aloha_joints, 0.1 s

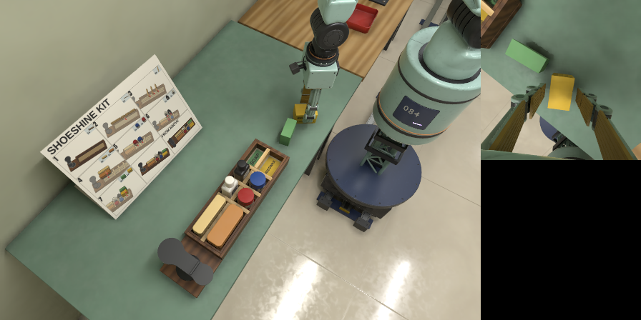R joints 45 35 144 4 1 6, 361 -326 880, 0 0 -100, -82 -57 0, 72. Torso joints 155. Camera 1091 -119 1814, -40 -27 -88, -55 83 0
[0.779, 0.615, 2.506, 0.076, 0.025, 0.108, 0.41, 0.155]

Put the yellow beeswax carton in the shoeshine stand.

[0.779, 0.614, 2.506, 0.077, 0.026, 0.107, 0.22, 0.155]
